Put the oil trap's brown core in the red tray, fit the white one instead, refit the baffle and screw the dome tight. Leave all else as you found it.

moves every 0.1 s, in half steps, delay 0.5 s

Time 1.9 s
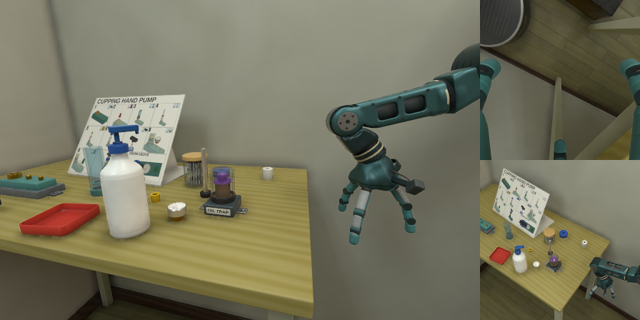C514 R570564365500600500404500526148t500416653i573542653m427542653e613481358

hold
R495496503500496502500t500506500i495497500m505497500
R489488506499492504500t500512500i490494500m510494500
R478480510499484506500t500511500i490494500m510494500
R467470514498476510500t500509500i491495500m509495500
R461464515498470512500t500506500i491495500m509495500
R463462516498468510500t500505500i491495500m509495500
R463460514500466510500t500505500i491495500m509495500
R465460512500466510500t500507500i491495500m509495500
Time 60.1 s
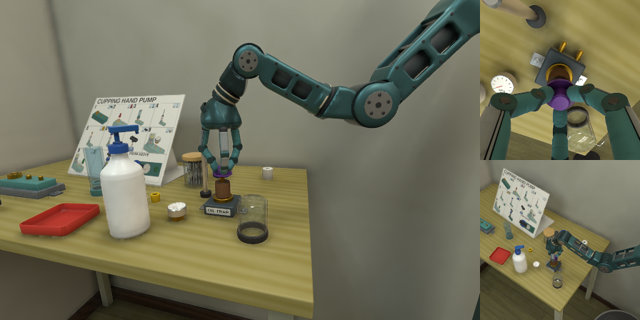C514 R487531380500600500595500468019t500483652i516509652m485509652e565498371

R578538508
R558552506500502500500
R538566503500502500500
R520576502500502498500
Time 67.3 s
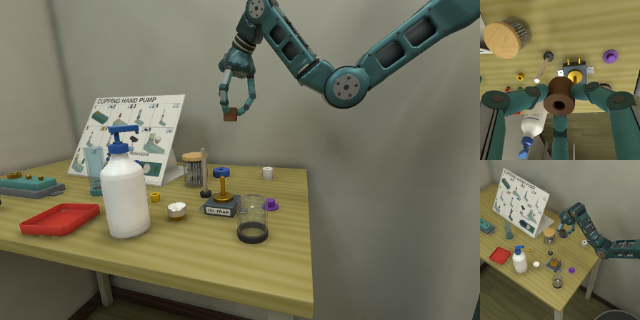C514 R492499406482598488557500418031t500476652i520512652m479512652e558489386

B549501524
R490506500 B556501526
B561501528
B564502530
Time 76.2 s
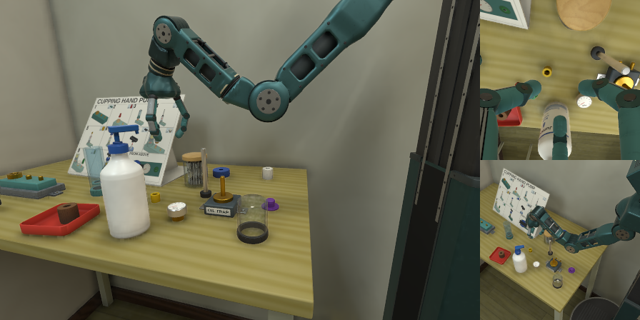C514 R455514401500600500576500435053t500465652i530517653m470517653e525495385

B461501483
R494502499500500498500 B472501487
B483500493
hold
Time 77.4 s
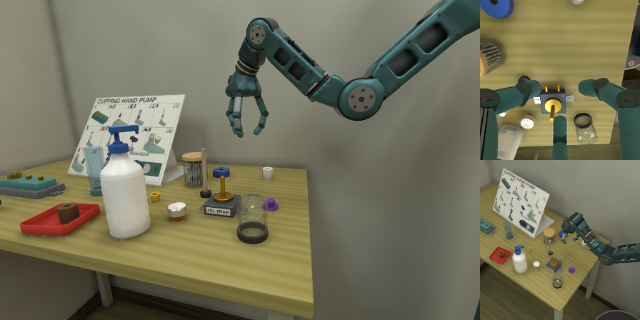C514 R500515407500600500567500425053t500465652i530517653m470517653e565495382

R506510511500504500500t500499500i501501500m499500500
R516520525500506500500
R527534541500510500500
R533544553500514500500
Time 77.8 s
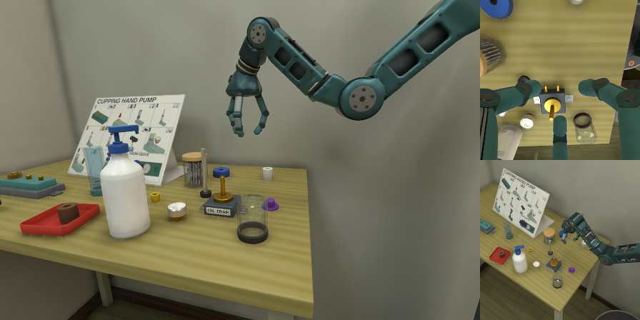C514 R501514407500600500567500425053t500465652i530517653m470517653e565495382

R540552562500518500500
R539556568500518500500
R541556568500518500500
R541556564500518500500
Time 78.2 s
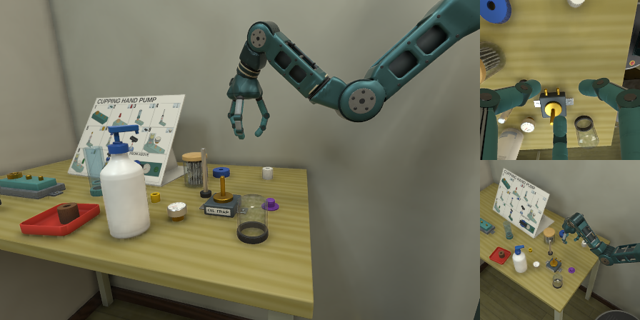C514 R503517411500600500564500423054t500465652i530518653m469518653e568497384

R540552562502518500500
R535546557502516500500
R525536541500512500500
R515524527500508500500
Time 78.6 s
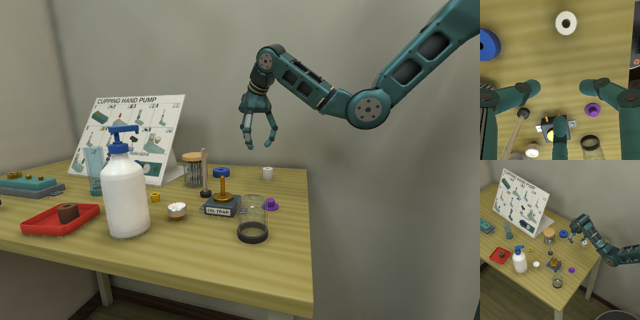C514 R512529425500600500553499415054t500465652i531518653m469518653e576502388

R508512514
hold
hold
hold
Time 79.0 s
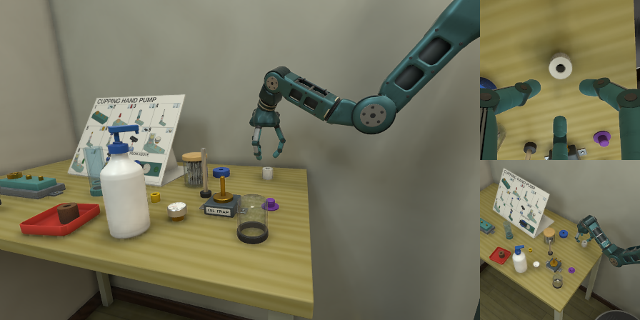C514 R519539436500600500543500410054t500465652i531518653m469518653e581505391

hold
R502514500t500501500i499499500m501499500
R502528500t500503500i495497499m505497499
R502542500t500501500i499499500m501499500
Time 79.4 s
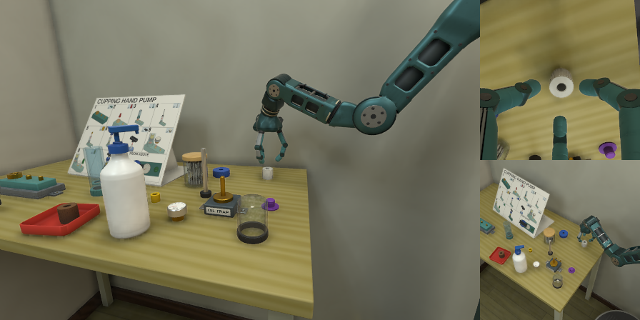C514 R521542440500600499540499408054t500465652i531518653m469518653e582505392

R502550498
R500544498
R500530500
R500516500
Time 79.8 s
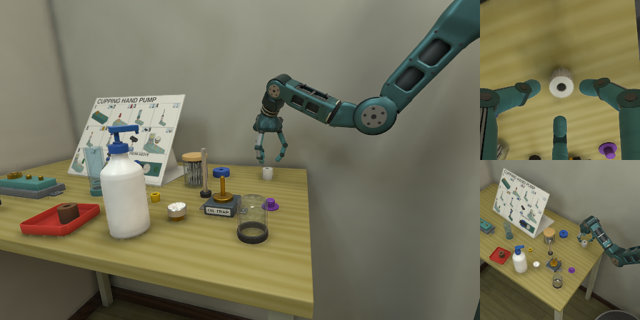C514 R522544440500600500540499408054t500465652i530517653m470518653e583506392

hold
hold
hold
Rt500504500i496497500m505497500
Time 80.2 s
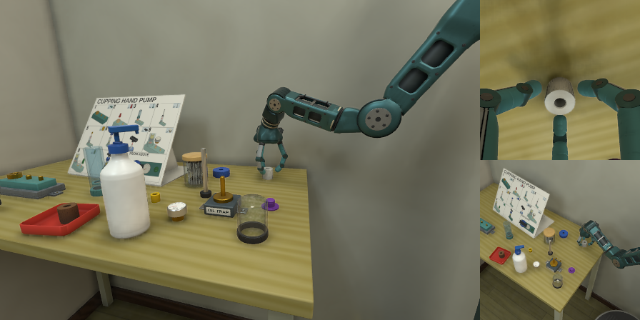C514 R522554440500600500540499408051t500466652i529517653m471517653e585507391

hold
Rt500504500i495497500
Rt500504500i495497500m505497500
Rt500504500i496497500m505497500
Rt500504500i495497500
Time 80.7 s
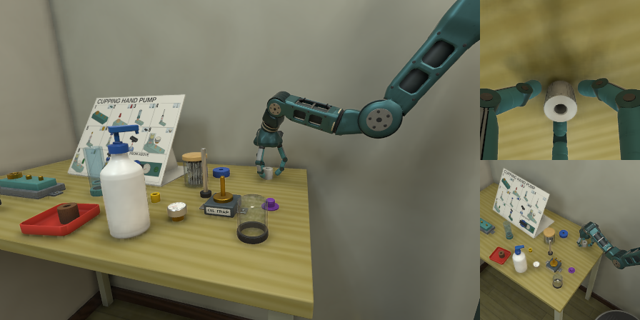C514 R522555440500600500540500408050t500466652i529517653m471517653e585507391

Rt500504500i495497500m505497500
R500498500t500504501i499500500m500500499
R500484500t500501500i497498499m503498499
R500464500t500505498i491495496m509495496
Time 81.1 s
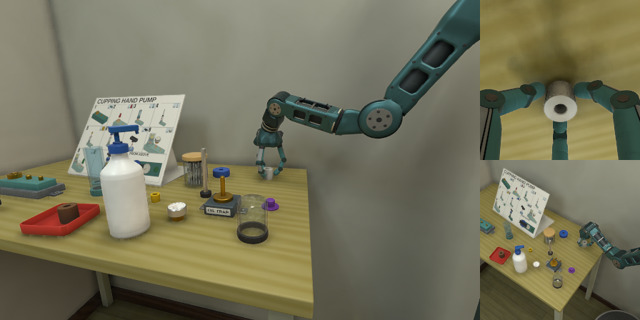C514 R522555440500600500540500408038t500471652i523513653m477513653e585507391

R498446498t500509496i486492493m514492494
R494434491502498500500t500510495i485491492m515491493
R485440473502496500500
R475454457500492500500i486492493
R464468439498490498500
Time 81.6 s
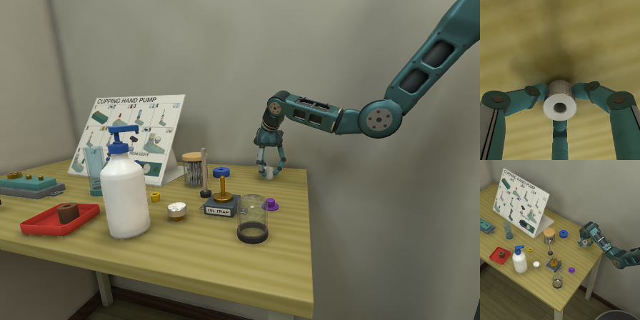C514 R522554440500600500540500408034t500475653i522513653m478513653e585507391

R455474423498488498500
R450476416500488500500
R450476416500486500500
R452476416500486500500
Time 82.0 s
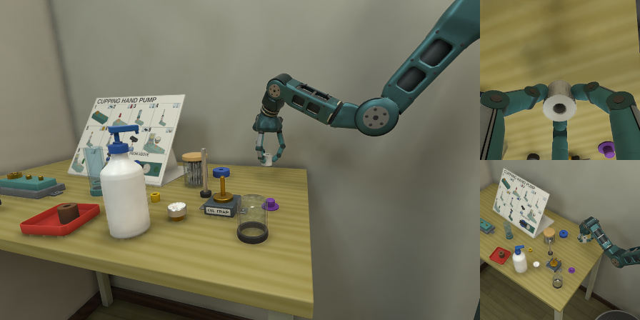C514 R519540436499600501542501409031t500476652i520512652m480512652e581505390

R452474418500488500500
R452474418498488500500
R450476416498486502500
R450476416500486502500
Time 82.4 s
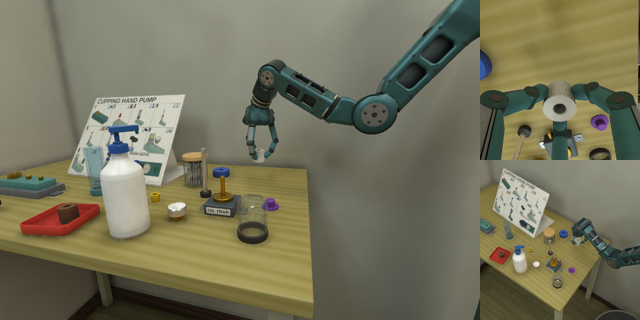C514 R511534422500600501549500413031t500476652i520512652m480512652e576503385

R454476419500488500500
R460480430498490500500
R465486443498490500500
R478498464
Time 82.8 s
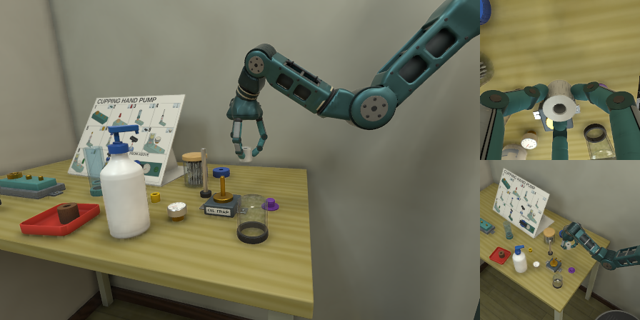C514 R499528401500600500558500419031t500476652i520512652m480512652e567498376

R489508482500496502500
R497510493
hold
hold
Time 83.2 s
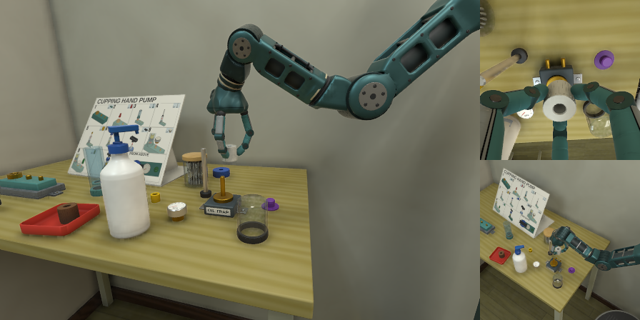C514 R490524386500600500565500424031t500476652i520512652m480512652e561493370

hold
R500514500
R500530500
R500538498
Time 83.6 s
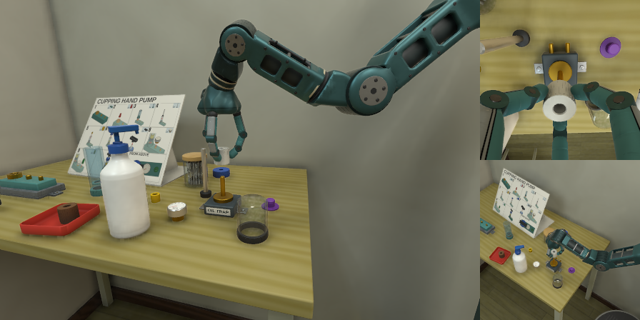C514 R487525380500600500568500426031t500476652i520512652m480512652e560492368

R500536498
R500530500
R500526500
R500534502
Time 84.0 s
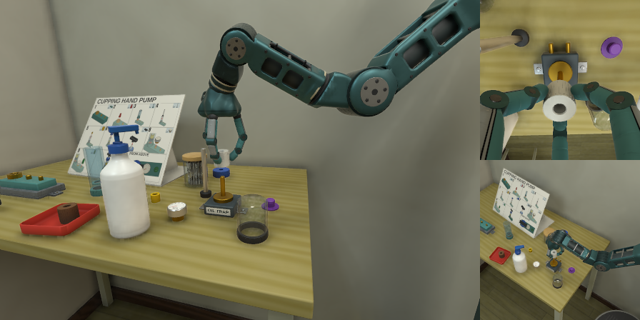C514 R487528380500600500568500426031t500476652i520512652m480512652e561493368

R500542502
R500540502
R502534502
R502524502
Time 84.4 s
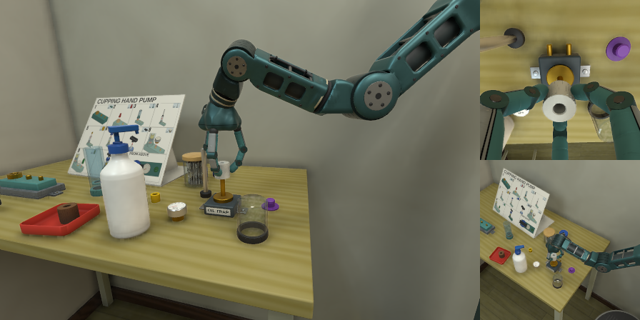C514 R486534380500600500568500426031t500476652i520512652m480512652e562494368

R500516502
R500508502
hold
hold
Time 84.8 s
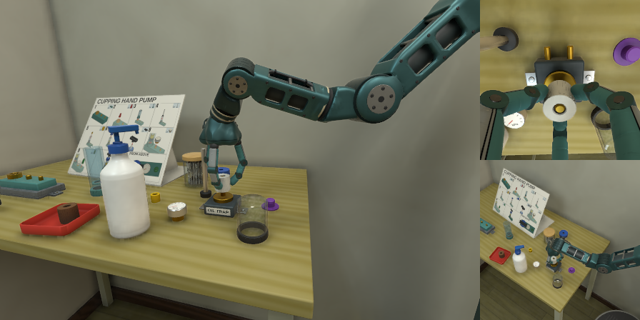C514 R487543380500600500568500426031t500476651i520512652m480512652e564496368

Rt500505498i493496497m508496497
Rt500500501i499500500m501500500
Rt500499500i501500500m499500500
R500502502t500498500i501501500m499501500
Rt500498500i502501500m499501500
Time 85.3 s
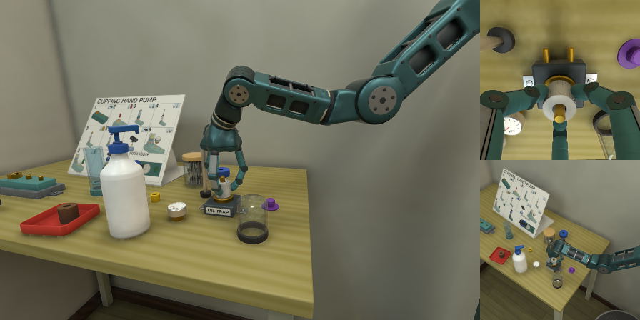C514 R487545380500600500568500426034t500474652i521512653m478513653e564496368

R500498502t500497500i502501500m498501500
R500484500t500494500i507504500m493504500
R500466500m492504499
R504448501500500500500m495503499
R512442500m498501500
R526454501500502498500
R546474504m501500500
R568492506500504500500t500499501
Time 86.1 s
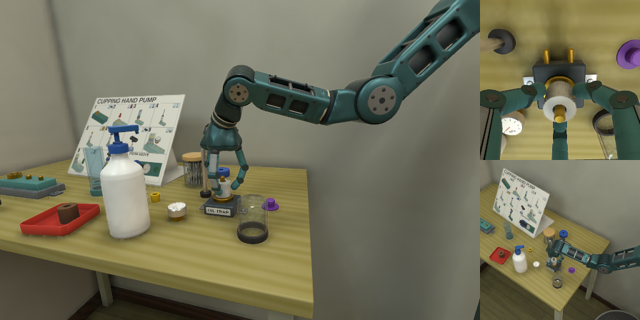C514 R487543380500600500568500426043t500470652i525515652m474515653e564496368

R586506509500504500500
R590514510500504498500
R584522509500504498500
R562536507
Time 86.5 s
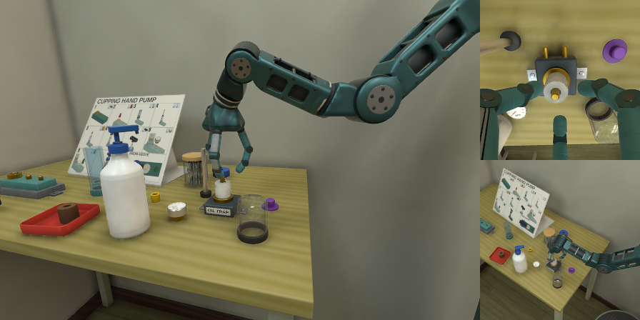C514 R490533380500600500567500426050t500467652i529517652m470517652e564496368

R540548505500502498500
R520548504
R506538501500502500500
R502522500
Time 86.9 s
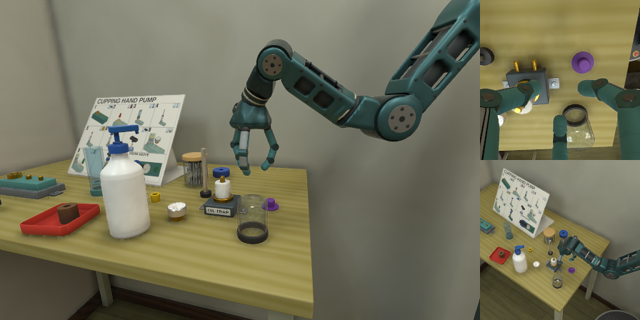C514 R509534382500600500565501424050t500466653i529517652m471517652e581508368

hold
R500500500
hold
Rt500504500i498499500m502499500
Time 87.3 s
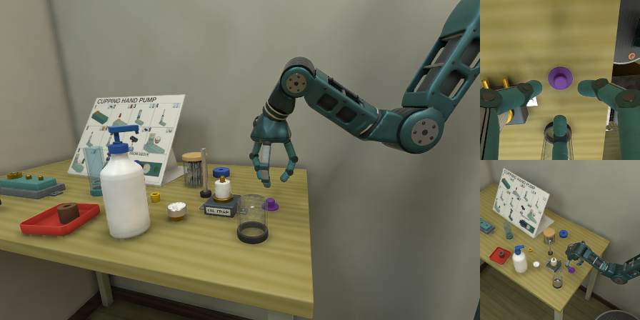C514 R517542383500600501564500423050t500466653i529517652m471517652e588512369

R498510500t500505500i496498500m504498500
R498522498
R500536498t500503499i497498499
R500542498t500507498i493496498m507496498
R500538498t500501500i499500500m501499500
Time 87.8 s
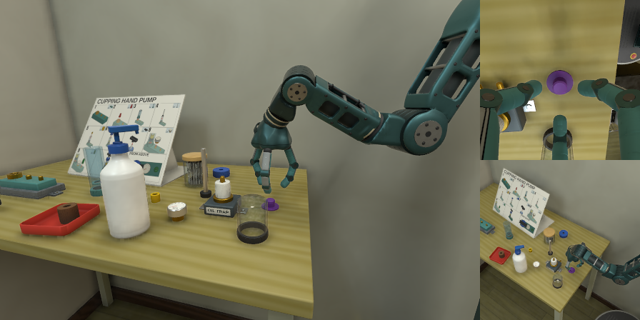C514 R517545383500600500563500423050t500467653i529517652m471517652e589512369

R498526498t500499501
R498512500
R500504500t500498500
hold
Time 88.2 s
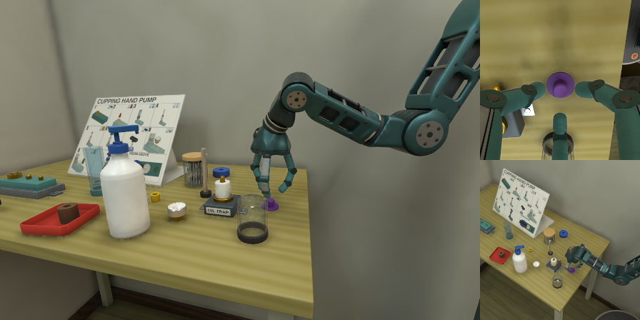C514 R517551383500600500563500423041t500472652i525514652m475515652e591513368

hold
Rt500503500i498499500m502499500
Rt500505500i496498500m504498500
hold
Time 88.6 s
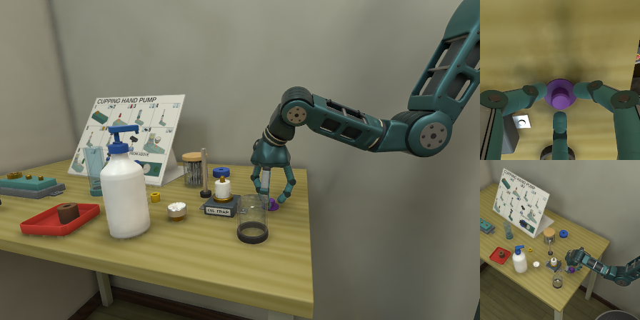C514 R516556382500600500563500423039t500473653i524514652m476514652e592513368

Rt500505500i496498500m504498500
Rt500505500i496498500m504498500
Rt500505500i496498500
Rt500505500i496498500m504498500
R500496500t500505500i496498500m504498500
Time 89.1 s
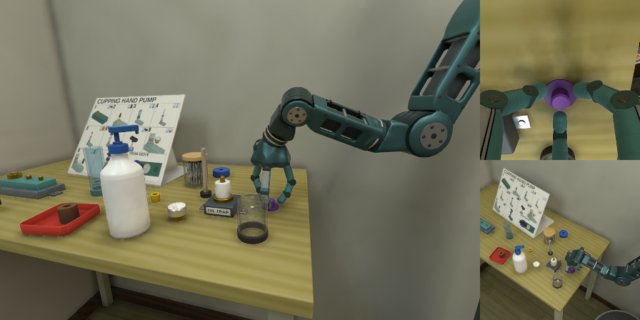C514 R516556382500600500563500423036t500474652i523513652m477513652e592513368

R500484500t500505500i496498500m504498500
R500466500t500502499i497498499m503498499
R500444500t500506497i492495496m508495496
R498426500t500510494i487492492m513493492
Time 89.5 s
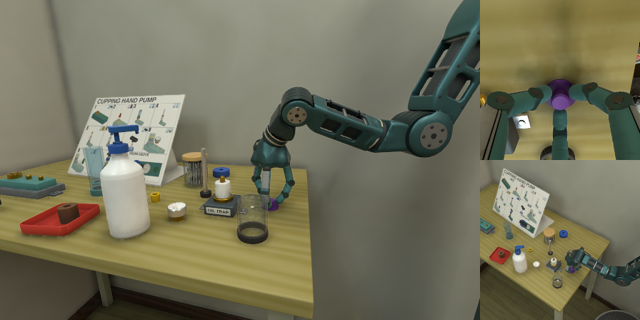C514 R516556382500600500563500423024t500481652i518510652m482510652e592513368

R488420500498498500500i486492492m514492492
R476426498t500510495m513493493
R456444496500498498500i487493493
R436460495500496498500
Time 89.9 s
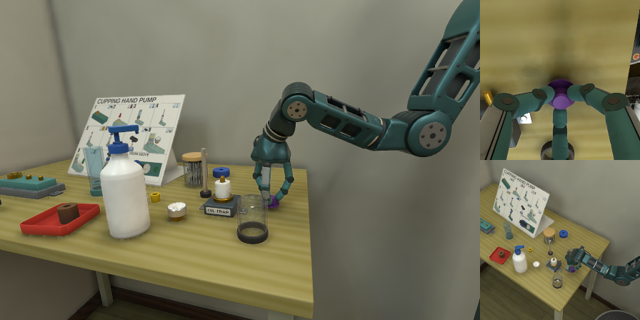C514 R517551382500600500563500423021t500483653i517510653m483510653e590513368

R418476493
R410488492500496500500
R418494493500494502500
R432498494500496502500
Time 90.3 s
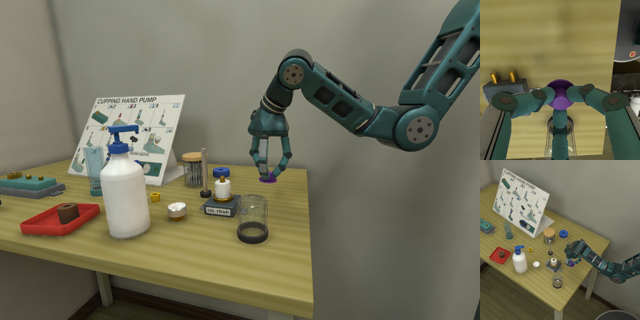C514 R513534382499600500564500423018t500484652i516509652m484509652e580508368

R456506496
R478512498
R492510499500498502500
hold
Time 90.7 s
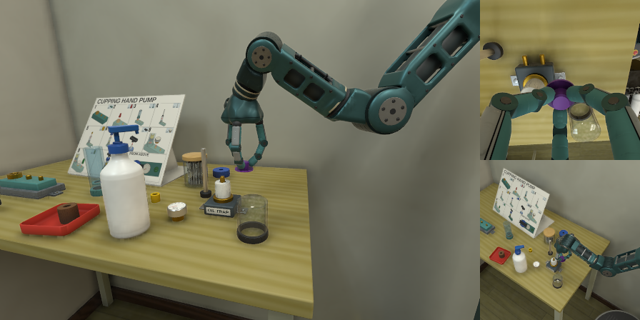C514 R497530381501600500566499425018t500484652i516509652m484509652e568500368

hold
hold
R500510502
R499520504
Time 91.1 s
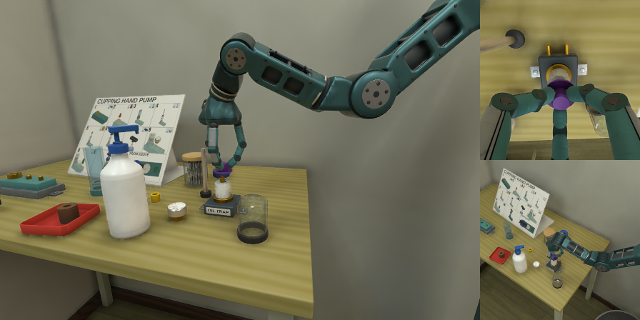C514 R487531380501600500567499426018t500484652i516509652m484509652e561493368

R499522504
R500520502
R500518500
R500516502502500500500
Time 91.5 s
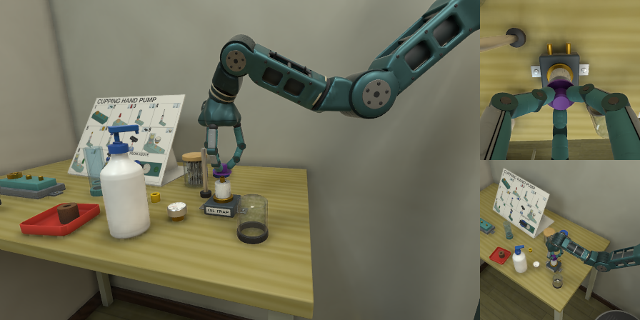C514 R486531380500600500568500427018t500484652i516509652m484509652e561493368

R500510502
hold
hold
R500500502
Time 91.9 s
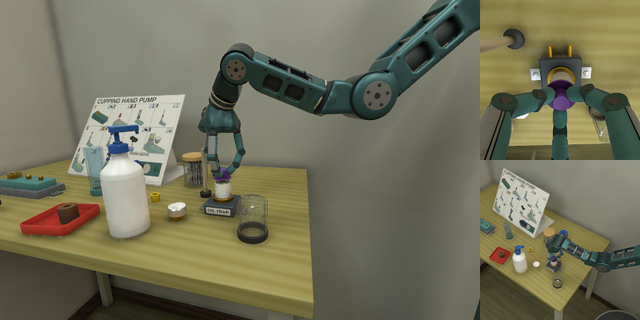C514 R486535380500600499568499427018t500484652i516509652m484509652e562494368

hold
hold
hold
hold
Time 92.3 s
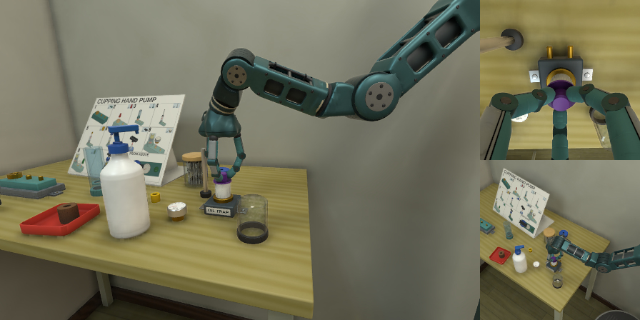C514 R486537380500600500568500427018t500484652i515509652m484509652e563494368

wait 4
R500502502t500505498i493496497m507496497
R500504502t500501500i499500500m501500500
Rt500499500i501500500m499500500
Rt500498500i501501500m499501500
Rt500498500i502501500m499501500
R500502500t500497500i502501500m498501500
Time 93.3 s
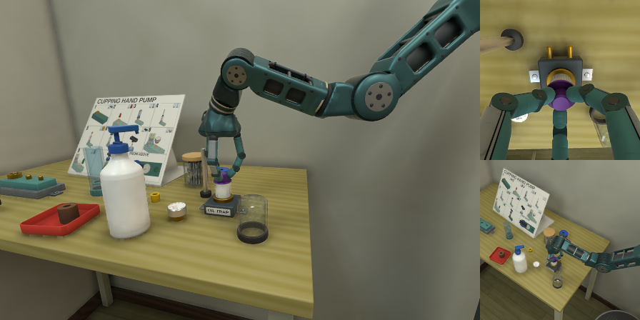C514 R486537380500600500568500427018t500484652i515509652m484509652e562494368

R500486500t500491500i507504500m493504500
R500470498t500486500i511507500m488507500
R504460491498496498500t500482500i515509500m485509500
R512460480499490496500t500481500i517510500m484509500
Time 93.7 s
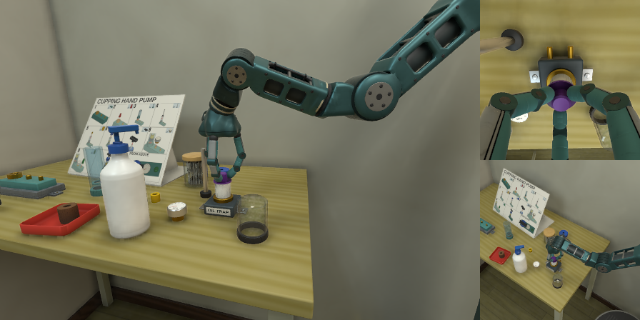C514 R486537381500600500568500427022t500482652i517510652m482511652e563494368

R520474467497482493500t500486500
R526492454495476491500
R532504447496472489500m498501500
R533510443494470489500
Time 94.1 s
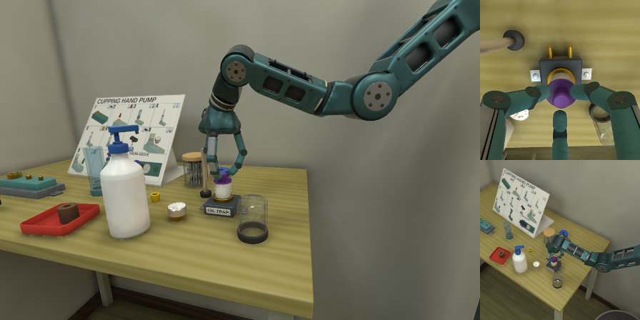C514 R486534381500600500568500426037t500474652i523513652m476514652e562494368

R535512441492470488500
R535512441492470490500
R532512445494472491500
R529510450494474491500
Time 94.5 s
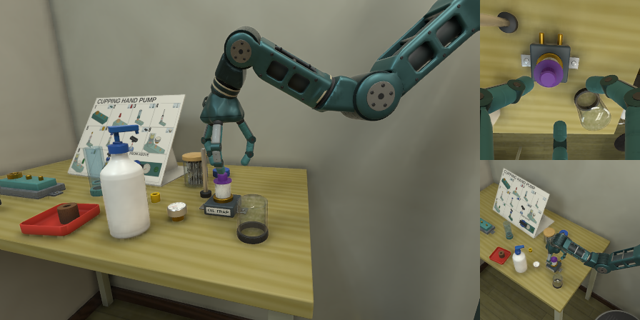C514 R490529374505600498576495436073t500455652i538522652m461522652e563494366

R521506463493480495500
R514504476494488497500
R508502489
hold
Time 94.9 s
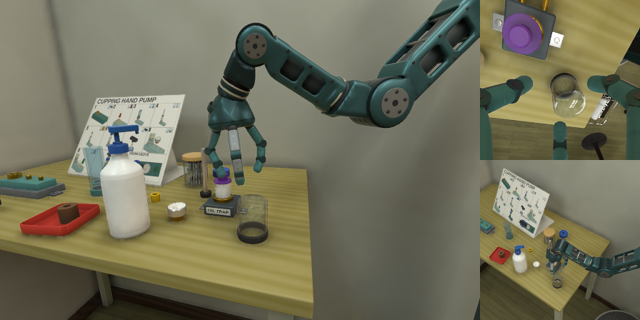C514 R499532359514599496589485458075t500454652i539523652m461523652e567498361

R500500500500500500500
hold
R500502500t500502500i498499500m502499500
R500512500t500503500i496498500m505497500
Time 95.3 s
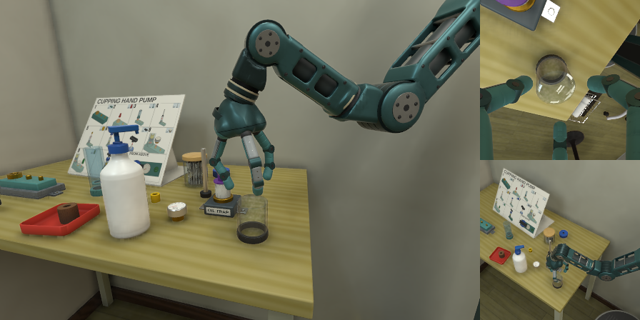C514 R503533352519598494593480470075t500454652i539523652m461523652e569499360

R500526500t500502500i499499500m501499500
R498540500t500504499i495497499m505497499
R498550500t500499500i501500500m499501500
R500556498t500499500
R500552498500500500500
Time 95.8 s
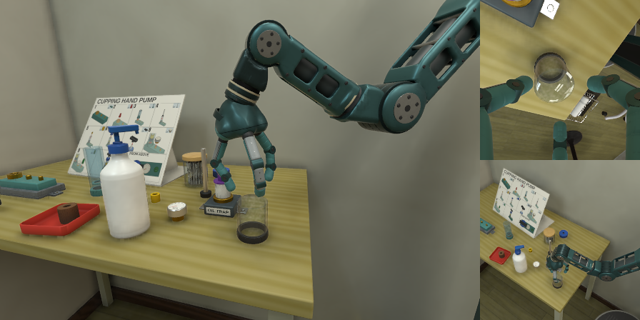C514 R503533352519598494593481470073t500455652i539522652m461522653e569500360

R498540498
R500530500
R500516500
hold
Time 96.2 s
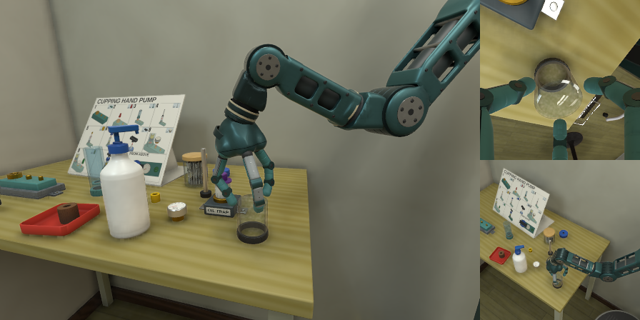C514 R503544351519598494593480470069t500457652i537521652m464521652e572502360

hold
hold
Rt500504500i496498500m504497500
hold
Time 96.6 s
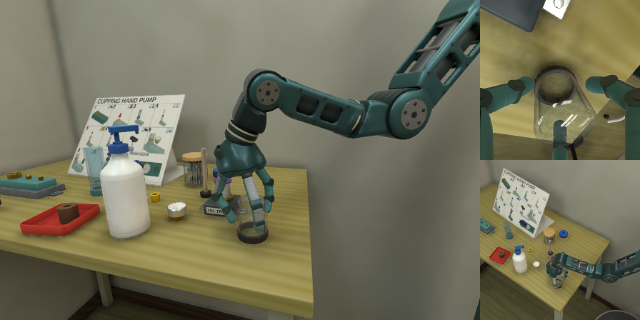C514 R503551351519598494593480470070t500456652i538522652m463522652e573502360

Rt500504500
Rt500504500i496498500m504497500
Rt500504500i496498500m504497500
Rt500504500i496498500m504497500
Rt500502500m504498499
R500496500t500509498i489493497m512493496
